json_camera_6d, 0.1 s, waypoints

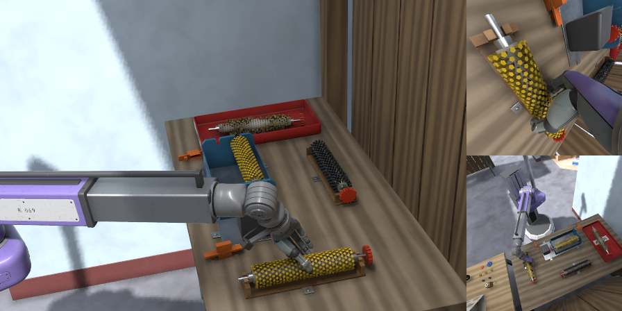R 166 255 1525, 65 75 10, -12 -2 99, 55, tips 15 12 122, 21 83 123, 4 82 123, -12 82 119, -27 84 106. Base. Camera 1042, -8 -86 -50
{"arm": {"position": [0.166, 0.255, 1.525], "rotation": [-0.748, 0.659, -0.079, -0.124, -0.022, 0.992], "gripper": 0.055, "thumb": [0.015, 0.012, 0.122], "index": [0.021, 0.083, 0.123], "middle": [0.004, 0.082, 0.123], "ring": [-0.012, 0.082, 0.119], "little": [-0.027, 0.084, 0.106]}, "base": [0.000, 0.000, 0.000]}

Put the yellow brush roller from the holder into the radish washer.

{"arm": {"position": [0.166, 0.255, 1.525], "rotation": [-0.748, 0.659, -0.079, -0.124, -0.022, 0.992], "gripper": 0.049, "thumb": [0.015, 0.016, 0.122], "index": [0.021, 0.078, 0.123], "middle": [0.004, 0.081, 0.123], "ring": [-0.012, 0.075, 0.119], "little": [-0.027, 0.081, 0.107]}, "base": [0.000, 0.000, 0.000]}
